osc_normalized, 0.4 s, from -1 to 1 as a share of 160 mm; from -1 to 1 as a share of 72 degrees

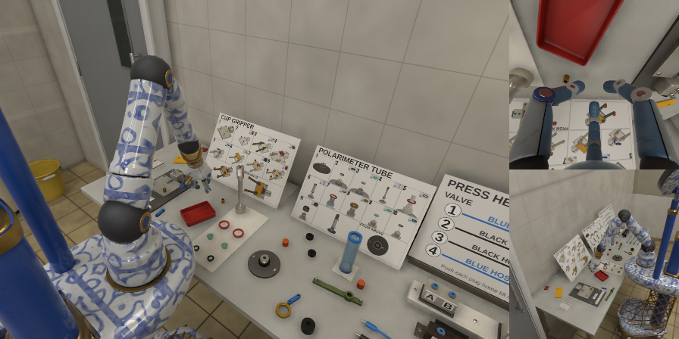R 479 197 890, 29 11 -95, 33 92 21, 34, tips 0 -25 147, 21 12 147, -22 13 146. Base. Camera -164 -531 1631, 66 49 -57, 61 -79 2

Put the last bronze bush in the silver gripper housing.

[0.173, -0.299, -0.150, 0.017, 0.010, -0.218, 0.53, 0.000, 0.000, 0.000, 0.000, 0.000, 0.000, 0.000, 0.000, 0.000, 0.000, 0.000, 0.000]
